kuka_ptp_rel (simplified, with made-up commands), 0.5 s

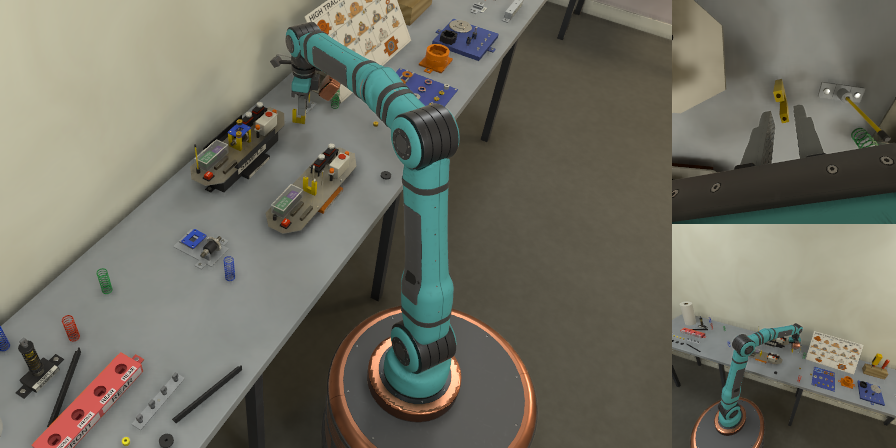R joints 50 10 93 0 77 129, 503 -536 916, 0 0 -100, 2 -100 0, 23. Camera 201 1031 2125, 8 -68 -73, -98 -17 6

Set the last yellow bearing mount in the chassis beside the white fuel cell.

PTP_REL {A1 0.01, A2 0.18, A3 0.85, A4 0.00, A5 -1.00, A6 0.24}
